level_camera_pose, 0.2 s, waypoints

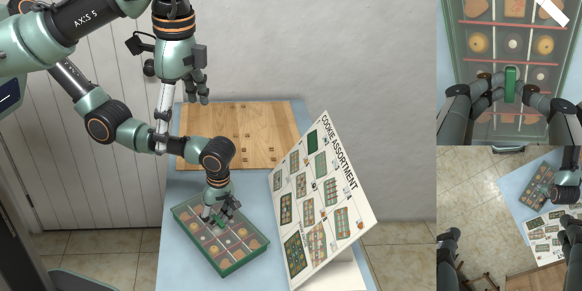R -63 363 521, 0 100 0, 35 0 94, 126, tips 0 -75 146, 12 74 147, -12 74 147. L -4 830 703, 0 100 0, -81 0 -58, 9, tips 0 14 145, 12 -12 146, -12 -12 146. Base. Camera 1741, 0 63 78, 100 0 0
R484591380500600500535500594126t500500500i500500500m500500500 L499708426500600500419500442009t500500500i500500500m500500500 B500500500

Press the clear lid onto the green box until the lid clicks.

L499709426500600500418500442000t500484493i500511496m500513494
